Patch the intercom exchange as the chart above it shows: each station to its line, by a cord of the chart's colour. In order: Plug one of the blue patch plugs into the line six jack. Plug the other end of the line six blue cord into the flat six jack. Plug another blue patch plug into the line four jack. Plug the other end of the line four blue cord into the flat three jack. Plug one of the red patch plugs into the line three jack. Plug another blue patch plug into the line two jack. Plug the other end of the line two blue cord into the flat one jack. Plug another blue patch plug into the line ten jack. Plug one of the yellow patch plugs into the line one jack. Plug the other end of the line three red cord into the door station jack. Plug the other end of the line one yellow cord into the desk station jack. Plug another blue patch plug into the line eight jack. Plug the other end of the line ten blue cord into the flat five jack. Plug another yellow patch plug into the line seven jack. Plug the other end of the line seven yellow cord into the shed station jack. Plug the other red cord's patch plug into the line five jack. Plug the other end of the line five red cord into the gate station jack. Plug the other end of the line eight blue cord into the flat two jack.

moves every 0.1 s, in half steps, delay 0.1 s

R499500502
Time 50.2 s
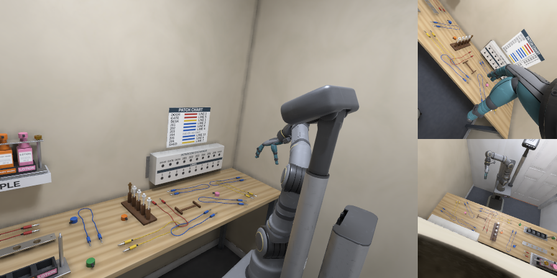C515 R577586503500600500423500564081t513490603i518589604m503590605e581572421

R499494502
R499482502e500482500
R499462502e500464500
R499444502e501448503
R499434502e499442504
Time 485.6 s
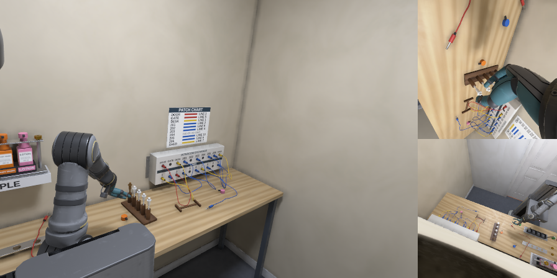C515 R429639482574556537434554552015t513520605i513558605m505537562e429555390

B501436500
B501440500
B501446500
B501456500
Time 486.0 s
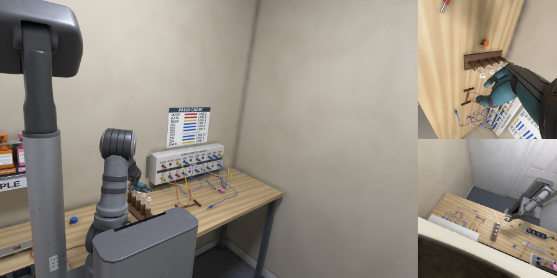C515 R448639501574556537434554551015t513520605i513558605m505537562e448555408

B501469500
B501483500
hold
hold
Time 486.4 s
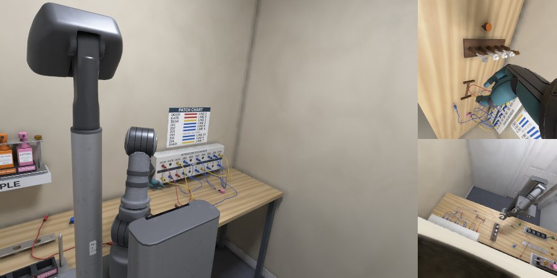C515 R459640511574556537434554551015t513520605i513558605m505537562e458555418

hold
hold
hold
R485502489499494504500
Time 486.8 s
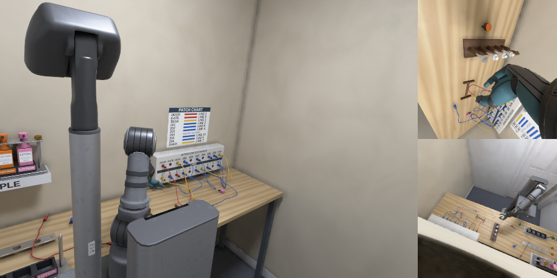C515 R458639511574556537434554551015t513520605i513558605m505537562e458555418

R468506473498488511500
R442512451498480523500
R423516433498472531500
R404524418500464533500
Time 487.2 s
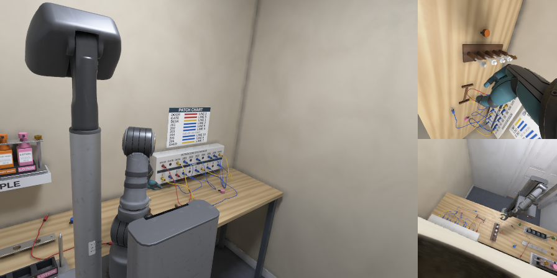C515 R454640508570560540429552548015t513520605i513558605m505537562e457555415

R395532410497456530500
R392540410491450516500
R397544417482442499500
R410544429471440484500
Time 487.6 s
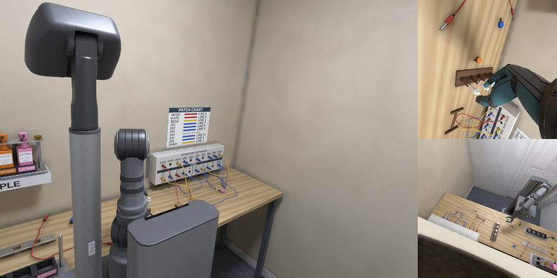C515 R438645495550570551413540530015t513520605i513558605m505537562e455554405

R424544440464438474500
R438538453459440470500
R448536459458440469500
R455534466456442467500
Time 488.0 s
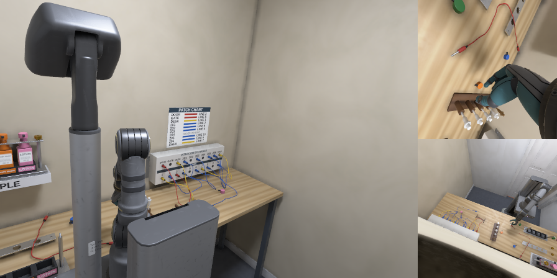C515 R425652485540574554414551494015t513520605i513558605m505537562e455554409

R459532470456442467500
R462530473455442466500
R465530476454444468500
R467528477454444468500
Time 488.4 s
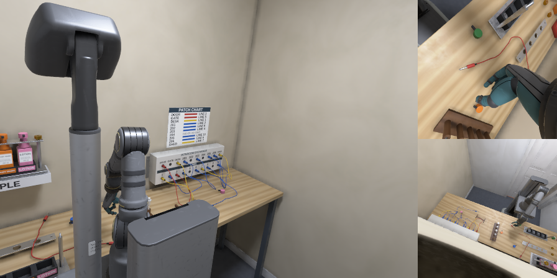C515 R418657479538579549432559456015t513520605i513558605m505537562e451556420

R468530478452446469500
R470530480452446469500
R470532480451448468500
R470534480451448468500
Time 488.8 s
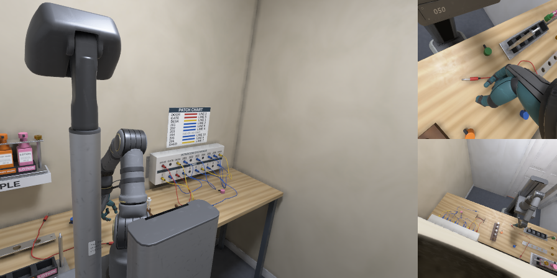C515 R413662475538584539460553426015t513520605i513558605m505537562e445562433

R470536480449448466500
R470540480449450466500
R472544480449452466500
R475548480452456466500
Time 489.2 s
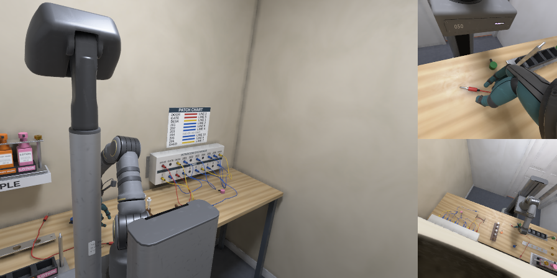C515 R408667472544586528491535407015t513520605i513558605m505537562e436573445

R481550482455460469500
R488552486462470473500
R500552492471478478500
R507546496481488485500
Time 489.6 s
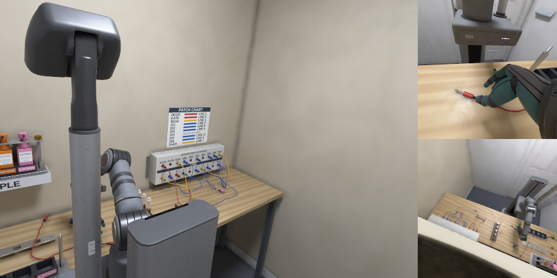C515 R405675468553583517517510402015t513520605i513558605m505537562e426589452

R513538501
R510526501
hold
hold
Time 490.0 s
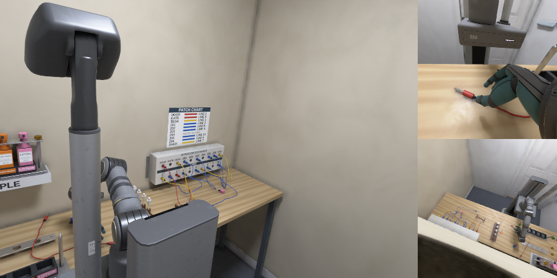C515 R406681468558581513522500402015t513520605i513558605m505537562e423597454

hold
hold
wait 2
R514508505
R529518508500502500500
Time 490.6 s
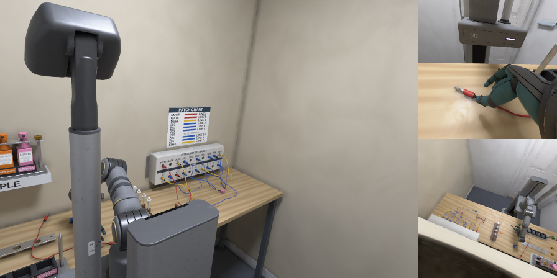C515 R407682468558581513522500402015t513520605i513558605m505537562e423597454

R540532510
R544540508
R538540509
R530536506
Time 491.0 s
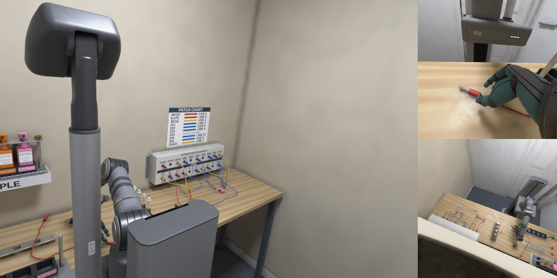C515 R411686469558581513521500402015t513520605i513558605m505537562e424598455

R520528505
R511522502
hold
hold
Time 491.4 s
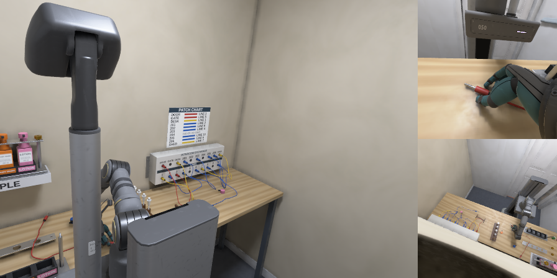C515 R415691470558581513521500402015t513520605i513558605m505537562e425600457

hold
Rt499505500i500497500
Rt499507500i500495500
hold
Rt499507500i500494500
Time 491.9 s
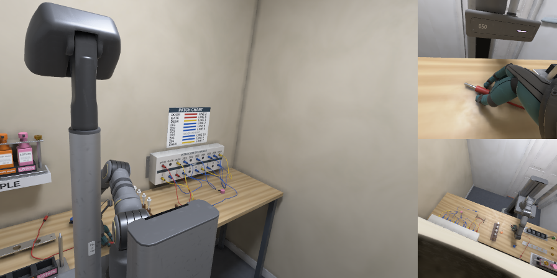C515 R415691470558580513521500402012t514523605i513558606m505537562e425600457

Rt499506499i500493499
Rt499507499i500492499
Rt499506499i500492499
Rt499503499i500495499
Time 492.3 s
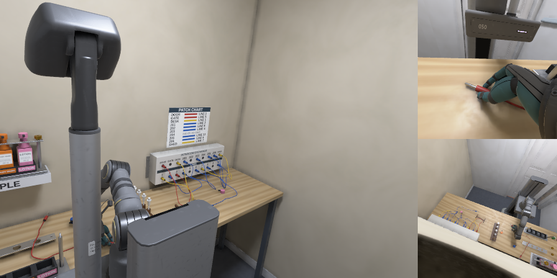C515 R416691469558580512521500402003t514529605i513553606m505537562e425601457

Rt500508497i501490497m500500498
Rt501514494i503484493m500500497
Rt501516494i503482493
Rm500500497
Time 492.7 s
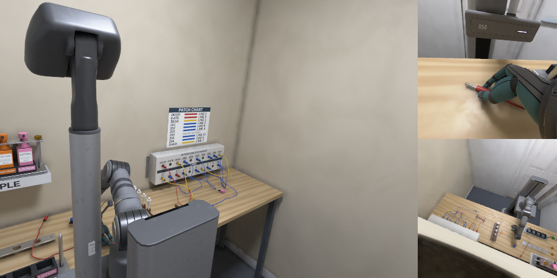C515 R416691469558580512521500402001t514531604i513552606m505537561e425601457

hold
Rm500500497
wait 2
R500480503500502503500m500500498
R494452503504506507500
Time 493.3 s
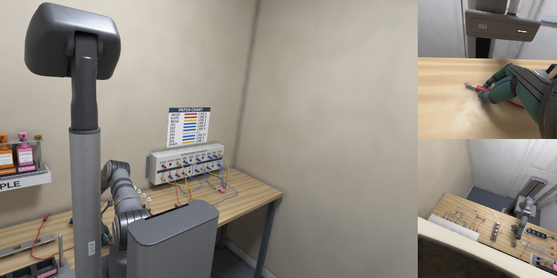C515 R416692470558580513521500402001t514531604i514552605m505537556e425601457

R480414503515514519500t501513495i502486495m500500498
R460388501528522534500t501509497i501491497m500500498
R434374504538532550500t501507498i501492498m500501498
R411374504546538559500
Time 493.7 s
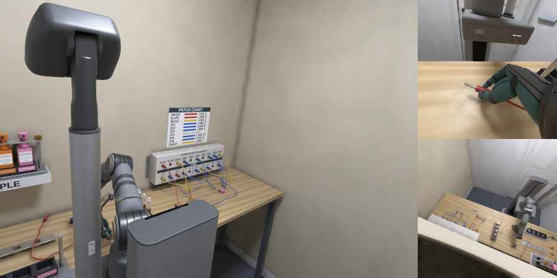C515 R413682470552584515516508401001t513530604i514552605m506537554e429590454

R394380505547544566500
R386388505546548568500
R381396507542552569500t501510497i501490497
R379400507536554570500t501511496i501489496
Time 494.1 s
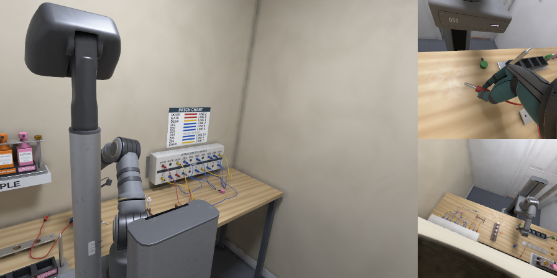C515 R397664471527592528488533406002t513530605i513552606m506538553e438572444

R377402508531558570500t502513496i502487496
R377402508526562571500t501514495i502486495
R376402510519564570500t502516494i503484494
R377402511515566572500
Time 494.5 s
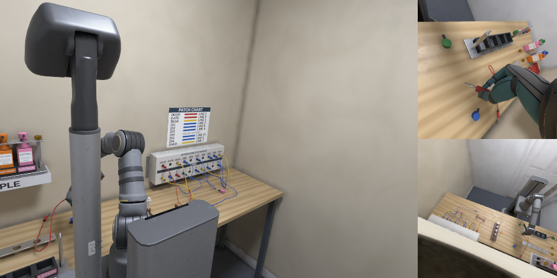C515 R377648473504591541448537423002t514531604i513552606m506538553e444563433

R377402511508566570500
R380398511502568571500
R388390508498568569500
R403380505494568571500
